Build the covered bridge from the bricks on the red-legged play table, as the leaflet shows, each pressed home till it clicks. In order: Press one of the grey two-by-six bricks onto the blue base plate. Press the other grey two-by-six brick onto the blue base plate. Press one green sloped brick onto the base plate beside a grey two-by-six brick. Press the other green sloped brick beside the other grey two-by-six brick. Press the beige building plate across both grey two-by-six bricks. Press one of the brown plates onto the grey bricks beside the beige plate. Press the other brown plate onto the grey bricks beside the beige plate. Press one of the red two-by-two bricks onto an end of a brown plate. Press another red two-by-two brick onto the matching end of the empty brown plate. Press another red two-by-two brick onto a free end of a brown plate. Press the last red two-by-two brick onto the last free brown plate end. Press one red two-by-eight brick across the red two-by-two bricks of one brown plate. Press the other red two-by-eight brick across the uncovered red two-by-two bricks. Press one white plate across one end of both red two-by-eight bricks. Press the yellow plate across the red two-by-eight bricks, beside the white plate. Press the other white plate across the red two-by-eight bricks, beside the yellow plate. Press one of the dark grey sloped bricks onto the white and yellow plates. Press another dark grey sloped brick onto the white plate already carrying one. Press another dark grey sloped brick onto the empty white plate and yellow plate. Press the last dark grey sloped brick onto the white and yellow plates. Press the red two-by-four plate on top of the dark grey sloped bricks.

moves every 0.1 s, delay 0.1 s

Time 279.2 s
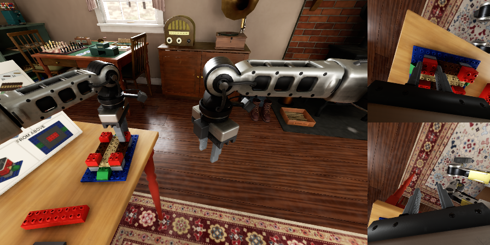C538 R517581318500600500550500414039e589527310 L449590345500600500503500400030e414538282

L500498500500500500508
L500496500
L498492500
L489484502
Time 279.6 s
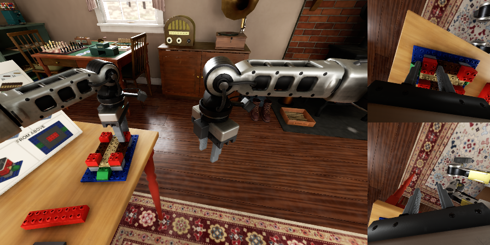C538 R517581318500600500550500414039e589527310 L449589345500600500503500400038e414538282

L478477504500499500500
L462481507
L451490507500499500500
L447498499500498500500
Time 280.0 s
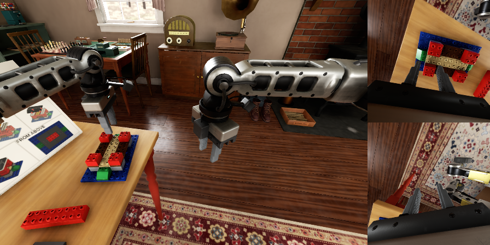C538 R517581318500600500550500414039e589527310 L437581347500600500504500400038e411534281

L451501487
L467503468500499500500
L484504453500498500500
L497505445
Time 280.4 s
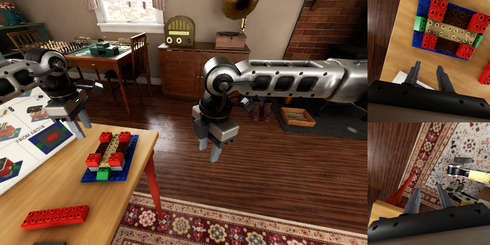C538 R517581318500600500550500414039e589527310 L420582339500600500506500400038e399534273

L505504444500498500500
L509505444
L509504444499498500500
L509505444
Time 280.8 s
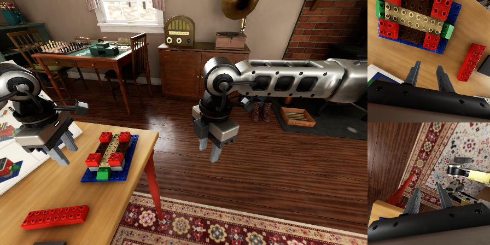C538 R517581318500600500550500414039e589527310 L422584312500600501509501400038e381537252

L509506445499498500500
L509509448
L508511454
L506513468499499500500
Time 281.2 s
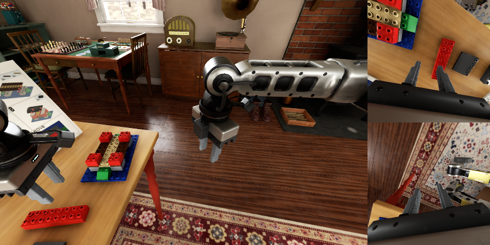C538 R517581318500600500550500414039e589527310 L425586293500600501510501401038e376538241

L503513482
L501509493
L500503498
hold
